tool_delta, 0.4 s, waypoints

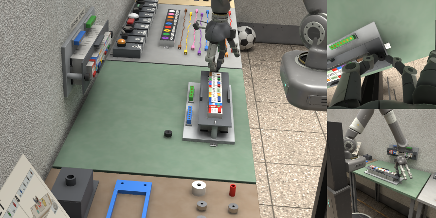R 223 743 1828, 0 100 0, 51 0 86, 19, tips 0 -21 177, 30 124 157, 0 21 179, -30 125 157. Camera 837, 2 45 89, 100 -4 0

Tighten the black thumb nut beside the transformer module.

R501501502500501602485t500502500i500500500m500494498r500500500
